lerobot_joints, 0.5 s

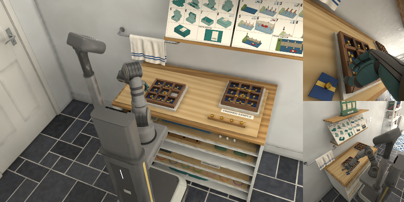R joints -22 16 26 121 -57 60 127, 390 174 81, 4 -3 -100, 72 -69 5, 24, tips 13 21 104, 18 57 106, 4 57 105. Torso joints 446. Base. Camera -837 -626 1341, 63 38 -68, 43 -90 -11
{"j1.pos": -21.9, "j2.pos": 15.7, "j3.pos": 25.5, "j4.pos": 121.3, "j5.pos": -56.6, "j6.pos": 60.4, "j7.pos": 127.1, "grip.pos": 29, "thumb_x.pos": 12.5, "thumb_y.pos": 21.1, "thumb_z.pos": 104.3, "index_x.pos": 17.7, "index_y.pos": 57.5, "index_z.pos": 105.5, "middle_x.pos": 3.7, "middle_y.pos": 57.4, "middle_z.pos": 104.9, "t1.pos": 445.6, "forward.pos": 0.0, "left.pos": 0.0, "turn_left.pos": 0.0}

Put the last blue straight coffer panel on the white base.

{"j1.pos": -23.2, "j2.pos": 17.1, "j3.pos": 27.0, "j4.pos": 123.8, "j5.pos": -61.1, "j6.pos": 52.4, "j7.pos": 123.5, "grip.pos": 30, "thumb_x.pos": 12.5, "thumb_y.pos": 21.0, "thumb_z.pos": 104.3, "index_x.pos": 17.7, "index_y.pos": 57.6, "index_z.pos": 105.5, "middle_x.pos": 3.7, "middle_y.pos": 57.5, "middle_z.pos": 104.9, "t1.pos": 445.5, "forward.pos": 0.0, "left.pos": -0.1, "turn_left.pos": 0.0}
